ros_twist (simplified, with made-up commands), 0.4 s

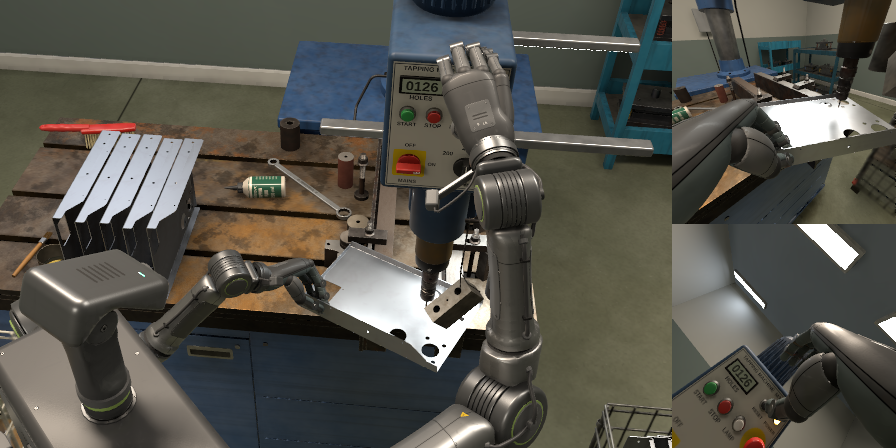R 696 36 774, 65 67 -36, -1 48 87, 70, tips 18 12 148, 25 99 149, 5 100 149, -15 100 145, -33 103 130. L 620 277 142, 33 -45 -83, -91 -40 -14, 0, tips 18 -47 148, 25 -61 148, 6 -61 149, -15 -62 145, -34 -63 131. Camera -101 -630 1400, 48 57 -66, 77 -63 1

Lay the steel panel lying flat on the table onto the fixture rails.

right_twist: {linear: {x: -0.089, y: 0.057, z: -0.073}, angular: {x: 0.45, y: -0.51, z: 0.21}}
right_gripper: {position: 0.070}
right_thumb: {thumb_x: 0.000, thumb_y: 0.000, thumb_z: 0.000}
right_index: {index_x: 0.000, index_y: 0.000, index_z: 0.000}
right_middle: {middle_x: 0.000, middle_y: 0.000, middle_z: 0.000}
right_ring: {ring_x: 0.000, ring_y: 0.000, ring_z: 0.000}
right_little: {little_x: 0.000, little_y: 0.000, little_z: 0.000}
left_twist: {linear: {x: 0.048, y: -0.069, z: 0.000}, angular: {x: 0.00, y: -0.01, z: 0.57}}
left_gripper: {position: 0.000}
left_thumb: {thumb_x: 0.000, thumb_y: 0.000, thumb_z: 0.000}
left_index: {index_x: 0.000, index_y: 0.000, index_z: 0.000}
left_middle: {middle_x: 0.000, middle_y: 0.000, middle_z: 0.000}
left_ring: {ring_x: 0.000, ring_y: 0.000, ring_z: 0.000}
left_little: {little_x: 0.000, little_y: 0.000, little_z: 0.000}
